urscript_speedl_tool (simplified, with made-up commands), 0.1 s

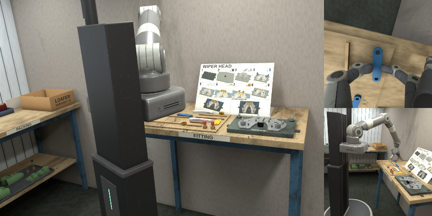R -46 508 1728, 1 100 4, 31 -4 95, 18, tips 0 -24 158, 30 125 157, 0 18 161, -30 125 157. Base. Camera 523, -2 27 96, 100 9 0

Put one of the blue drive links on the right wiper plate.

speedl(in_tool([0.001, 0.003, -0.021, 0.00, 0.00, 0.00]), a=5)
rq_move(252)
set_thumb([0.000, 0.013, -0.002])
set_index([0.000, -0.015, 0.010])
set_middle([0.000, -0.016, -0.004])
set_ring([0.000, -0.025, 0.020])
set_base([0.000, 0.000, 0.00])
